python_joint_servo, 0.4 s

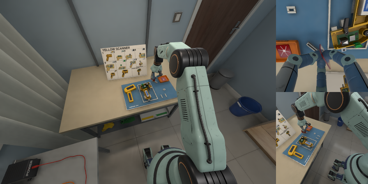R joints 3 47 64 1 61 -71, 617 -24 908, -2 1 -100, 38 92 1, 0, tips 0 -8 145, 8 5 146, -6 2 145. Torso joints 273. Base. Camera 45 201 1512, 58 -8 -81, -13 -99 0
arm.servo_j([0.044, 0.828, 1.125, 0.023, 1.068, -1.233])
arm.gripper.move(0.000)
arm.move_thumb(0.000, -0.008, 0.145)
arm.move_index(0.008, 0.005, 0.146)
arm.move_middle(-0.006, 0.002, 0.145)
torso.move(0.273)
base.move(0.000, 0.000, 0.000)

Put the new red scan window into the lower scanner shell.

arm.servo_j([0.004, 0.800, 1.241, 0.042, 0.996, -0.954])
arm.gripper.move(0.007)
arm.move_thumb(0.000, 0.006, 0.138)
arm.move_index(-0.013, -0.008, 0.132)
arm.move_middle(0.013, -0.007, 0.132)
